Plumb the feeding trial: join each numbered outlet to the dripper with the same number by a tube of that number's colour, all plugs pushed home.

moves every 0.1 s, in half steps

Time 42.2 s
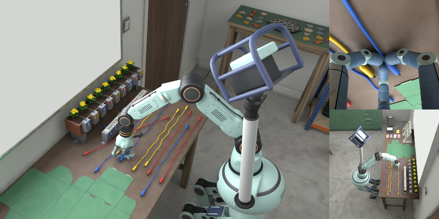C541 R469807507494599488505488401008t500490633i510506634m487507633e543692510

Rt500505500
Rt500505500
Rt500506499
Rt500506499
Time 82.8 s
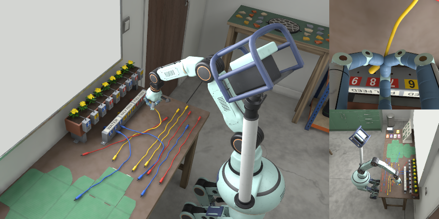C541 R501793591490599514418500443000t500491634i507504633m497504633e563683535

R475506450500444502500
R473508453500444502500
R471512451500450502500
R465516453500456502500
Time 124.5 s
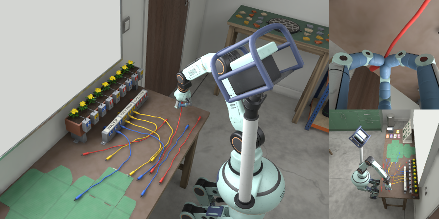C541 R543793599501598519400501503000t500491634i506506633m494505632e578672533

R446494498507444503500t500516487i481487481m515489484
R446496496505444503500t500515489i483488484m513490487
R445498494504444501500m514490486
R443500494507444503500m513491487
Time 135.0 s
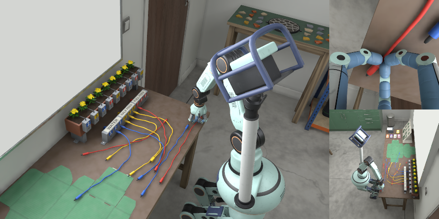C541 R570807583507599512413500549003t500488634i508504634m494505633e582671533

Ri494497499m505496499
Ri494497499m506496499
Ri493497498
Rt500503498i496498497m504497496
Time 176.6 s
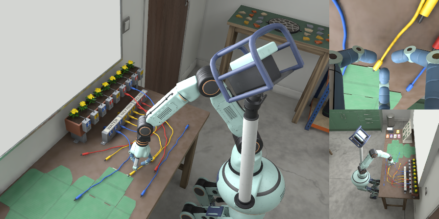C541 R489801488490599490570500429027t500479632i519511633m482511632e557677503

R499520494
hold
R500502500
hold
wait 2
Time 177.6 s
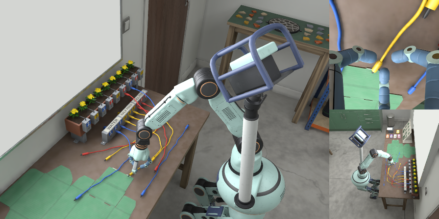C541 R488803486490599491570500429027t500479632i519511633m482511632e555679502

R497502488
R495502489500502500500
R496502491
R498502490
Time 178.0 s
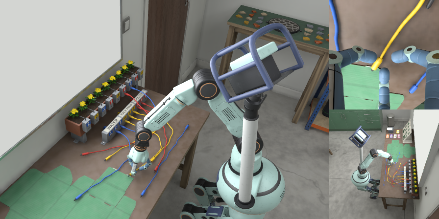C541 R487804484490599491569500428027t500479632i519511633m482511632e554679501

R497502488500502500500
R496504491
R497508495
R499508496
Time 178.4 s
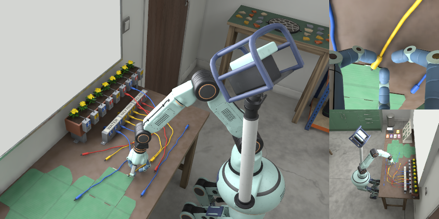C541 R487805482490599491569500427027t500479632i519511633m482511632e553680500

R500508498
R500510500
R500510500
R500510500
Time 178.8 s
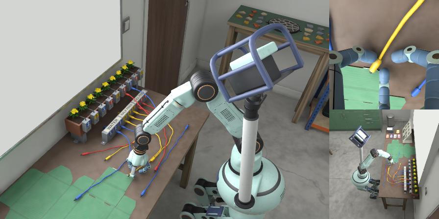C541 R487807482490599491569500427027t500479632i519511633m482511632e552681500

R500508500
R500506500
R500500500
hold
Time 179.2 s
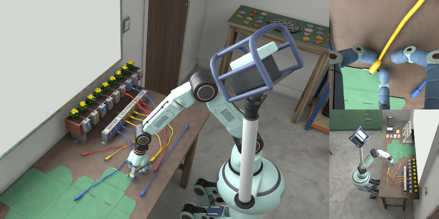C541 R487807482490599491569500427026t500479632i518510632m482511632e552681500

Ri500500501
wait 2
Ri501501501
R498500502t500505500i496498501m504497500
R501500506
R501502506i496497500
Rt500504500i496497500m504498500
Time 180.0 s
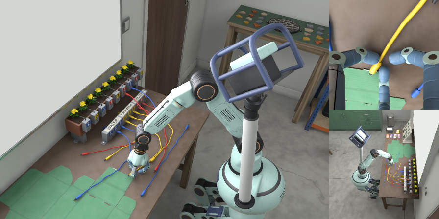C541 R487807483490599491569500427018t500483632i514509633m485508632e552681500

Rt500504500i496497500m504498500
Rt500504500i496497500m504498500
R500500500t500504500i496498500m504497500
Rt500499500i496498500m500499500
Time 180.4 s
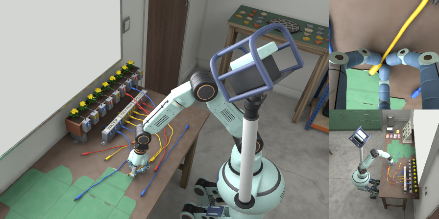C541 R487807483490599491569500427009t500487633i510506633m489507633e552681500

Ri496498500
Ri496497500m499500499
Ri496497500
Ri496497500
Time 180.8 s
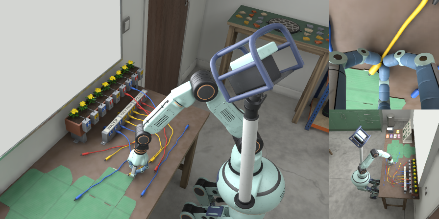C541 R487807483490599491569500427007t500485633i506503633m488507633e552681500

Ri495497500
Rt500501500i499500499m501500500
R500498500t500511493i487493487m513492490
R500496500t500520485i477487473m524486477
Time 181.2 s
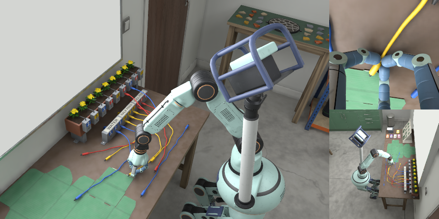C541 R487807483490599491569500427004t500486632i503502633m490506631e552681500

R500488500t500523481i474485467m526485472
R500478500t500522482m524486474
R500472500t500519485i475486472m522487478
R500470500t500518486i476486474m521487478
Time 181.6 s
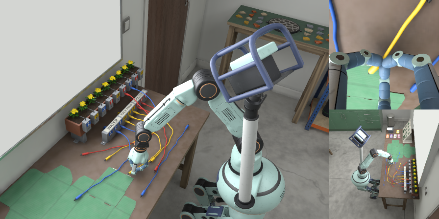C541 R487803483490599491569500427000t500489631i503503632m493505631e554679500

R500476500t500515489i479487480m517489483
R500488500t500512492i483489485m513491488
R500498500
Rt500512492i484490485m513491488
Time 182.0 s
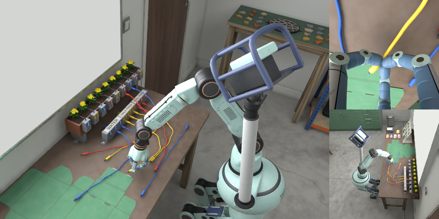C541 R487800483490599491569500427000t500488632i503503633m493505632e556678501

Ri483489484
Rt500513491m514491487
R501494504500502500500
R503484514500504500500
R504466528498510500500
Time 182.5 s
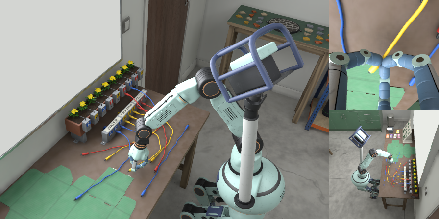C541 R487798484490599491568500426000t500488633i503503633m493505632e557677501

R508450545498520500500
R510436563498528500500
R509428578500536502500
R510428592500542502500
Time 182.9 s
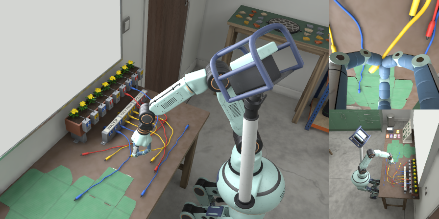C541 R489785497486599492551500414000t500488633i503503633m493505632e567671506

R508436599498544502500t500516488i480487479m517489483
R503444604498544502500t500517487i478486476m519488480
R499452607500544502500t500518486i477486475m520488479
R496462612500546502500m520487479
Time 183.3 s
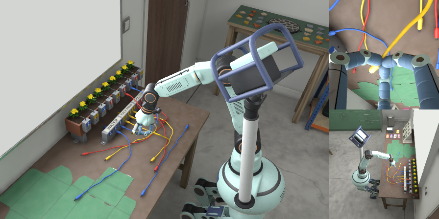C541 R489772520483598496520499402000t500489632i503503633m493505632e575667510

R491470615500546502500t500518485i476485474m521487478
R485480616502546502500t500519485i476485473m521487477
R481488617502546502500i475485472
R472498615502542502500t500520484i475484471m522486476
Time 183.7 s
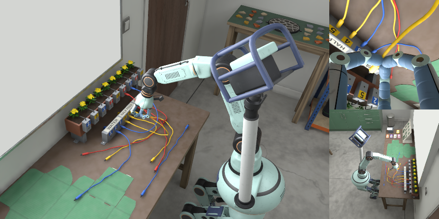C541 R486767546481598502485499401000t500489632i503503633m493505632e573669516

R465508610502536502500i474484470m522486474
R458518604502528502500t500520483m523485474
R454526590502520502500t500521482i474483468m523485473
R455528574502512502500i473483468m524485472
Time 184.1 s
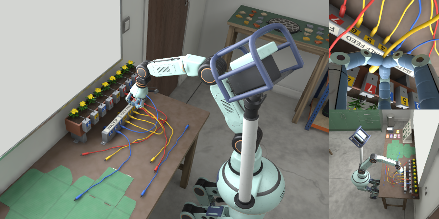C541 R478771568481598507464499407000t500489632i503503633m493505632e562679525

R455530557i473483467
R462526539t500522481i472483466m525485471
R471522525
R481516515500500502500t500519484i475484472m522486476
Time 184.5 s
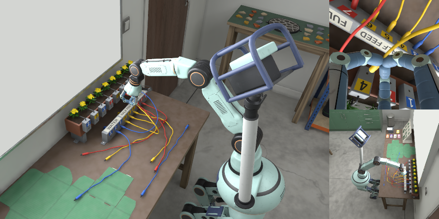C541 R470776578481598508462500408000t500489632i503503633m493505632e554689532

R485510507t500516488i478486478m518488482
R493504504t500513491i482488483m514490486
R496502501
Rm515490486
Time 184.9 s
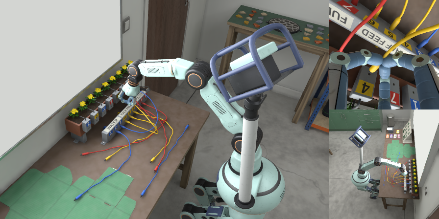C541 R468778579481598508461500408000t500489633i503503633m493505633e552691533

Rt500514490
hold
R500502498503502505500
R496504499507506513500
